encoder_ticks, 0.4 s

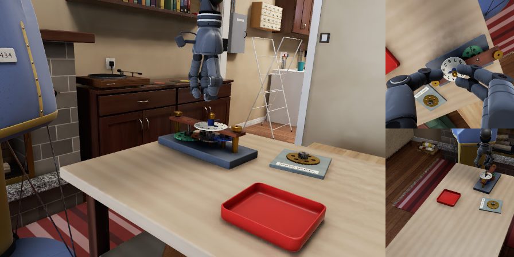R joints 130 21 -126 104 -63 32 53, 754 -76 159, 0 0 -100, -43 90 0, 24, tips 0 -24 159, 15 23 160, -15 23 160. Torso joints 512. Camera 845 -823 278, -15 95 -26, 98 17 4
3530,2285,619,3226,1333,2407,2650,24,0,-24,159,15,23,160,-15,23,160,512

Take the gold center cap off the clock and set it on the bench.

3515,2266,620,3204,1343,2403,2617,24,0,-24,159,15,22,161,-15,22,161,512
